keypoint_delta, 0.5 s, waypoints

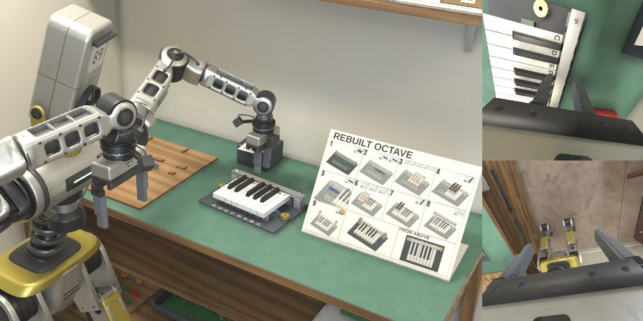R -221 692 1132, 0 100 0, -51 0 -86, 110. L 83 936 1787, 0 100 0, 60 0 80, 35. Base. Camera 1033, 1 46 89, 100 -2 0

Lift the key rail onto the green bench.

L500522498497499496503499506 B500500500
